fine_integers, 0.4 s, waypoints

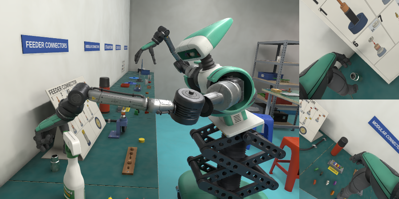R 465 -305 988, 0 1 -100, 100 0 0, 96, tips 15 -12 123, 21 106 124, 4 106 125, -13 107 122, -28 104 102. L 777 400 741, -1 1 -100, -96 26 1, 60, tips 15 -10 124, 24 -84 126, 6 -84 125, -10 -40 66, -21 -39 60. Camera 519 1041 1075, -7 -97 -24, -100 6 5
46496,-30472,98827,-22154,-22153,-26,9600,1494,-1202,12307,2112,10564,12424,394,10632,12533,-1255,10667,12163,-2815,10435,10223,77746,40031,74112,-19055,24964,223,5981,1510,-954,12430,2387,-8438,12554,583,-8434,12506,-963,-4026,6640,-2135,-3912,5998

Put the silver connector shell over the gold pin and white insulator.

46498,-30462,98824,-22155,-22153,-25,9600,1492,-1201,12307,2112,10562,12425,393,10631,12533,-1256,10666,12164,-2815,10434,10224,77883,40254,72373,-19058,24963,223,4977,1510,-1454,12430,2387,-7938,12554,583,-7934,12506,-971,-4048,6582,-2116,-3913,6010
